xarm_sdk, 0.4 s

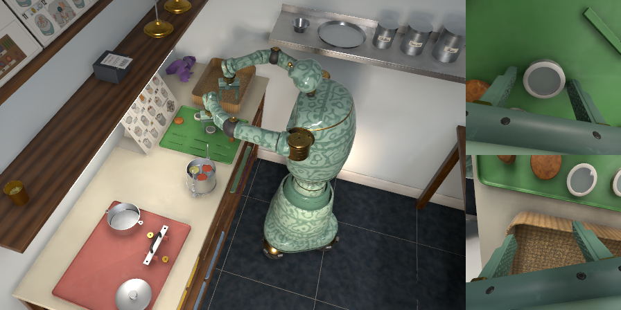R 558 -174 123, 0 1 -100, 90 44 0, 79. L 597 -1 20, 0 1 -100, 89 46 1, 73. Base. Camera 33 1426 1556, 19 -63 -75, -94 -33 4
right.set_servo_cartesian([557.7, -174.1, 122.7, -179.9, -0.5, 116.0])
right.set_gripper_position(609)
left.set_servo_cartesian([596.9, -0.6, 20.2, 179.7, -0.3, 117.4])
left.set_gripper_position(565)
base.move(0.0, 0.0, 0.0)

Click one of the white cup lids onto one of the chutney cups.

right.set_servo_cartesian([557.7, -173.9, 122.8, -179.9, -0.5, 116.0])
left.set_servo_cartesian([597.4, -0.6, 17.1, 179.4, -0.4, 117.4])
base.move(-0.1, -0.1, 0.0)
